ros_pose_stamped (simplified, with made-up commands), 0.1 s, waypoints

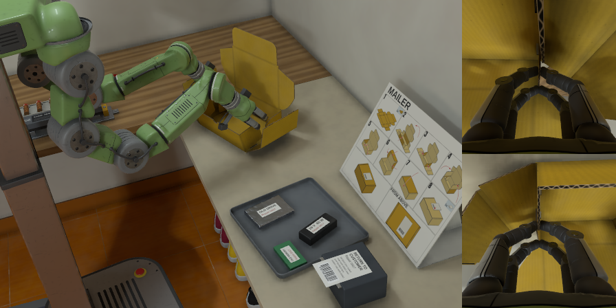R 595 -79 89, 59 16 -79, -26 97 1, 0, tips 18 -6 145, 18 6 145, -18 5 145, -18 -5 145. L 587 165 79, 60 14 -79, -23 97 -1, 0, tips 18 6 146, 18 -6 146, -18 -5 145, -18 5 145. Base. Camera -62 -1528 1134, 29 75 -59, 90 -42 -10
right_pose: {position: {x: 0.5951, y: -0.0791, z: 0.0885}, orientation: {x: -0.121, y: 0.938, z: 0.046, w: 0.322}}
right_gripper: {position: 0.0000}
right_thumb: {thumb_x: 0.0182, thumb_y: -0.0064, thumb_z: 0.1454}
right_index: {index_x: 0.0184, index_y: 0.0060, index_z: 0.1454}
right_middle: {middle_x: -0.0184, middle_y: 0.0048, middle_z: 0.1448}
right_ring: {ring_x: -0.0184, ring_y: -0.0048, ring_z: 0.1448}
left_pose: {position: {x: 0.5868, y: 0.1650, z: 0.0787}, orientation: {x: -0.112, y: 0.938, z: 0.035, w: 0.326}}
left_gripper: {position: 0.0000}
left_thumb: {thumb_x: 0.0180, thumb_y: 0.0062, thumb_z: 0.1458}
left_index: {index_x: 0.0184, index_y: -0.0060, index_z: 0.1463}
left_middle: {middle_x: -0.0184, middle_y: -0.0046, middle_z: 0.1453}
left_ring: {ring_x: -0.0184, ring_y: 0.0051, ring_z: 0.1450}
base: {forward: 0.0000, left: 0.0000, turn_left: 0.000}

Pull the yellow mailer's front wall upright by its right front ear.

right_pose: {position: {x: 0.6075, y: -0.0761, z: 0.0725}, orientation: {x: -0.120, y: 0.927, z: 0.047, w: 0.353}}
right_thumb: {thumb_x: 0.0183, thumb_y: 0.0163, thumb_z: 0.1323}
right_index: {index_x: 0.0184, index_y: -0.0244, index_z: 0.1253}
right_middle: {middle_x: -0.0184, middle_y: -0.0253, middle_z: 0.1248}
right_ring: {ring_x: -0.0184, ring_y: 0.0253, ring_z: 0.1248}
left_pose: {position: {x: 0.5871, y: 0.1647, z: 0.0733}, orientation: {x: -0.112, y: 0.939, z: 0.036, w: 0.324}}
left_thumb: {thumb_x: 0.0183, thumb_y: -0.0172, thumb_z: 0.1323}
left_index: {index_x: 0.0164, index_y: 0.0280, index_z: 0.1234}
left_middle: {middle_x: -0.0184, middle_y: 0.0264, middle_z: 0.1242}
left_ring: {ring_x: -0.0184, ring_y: -0.0251, ring_z: 0.1248}
base: {forward: 0.0001, left: 0.0006, turn_left: 0.001}
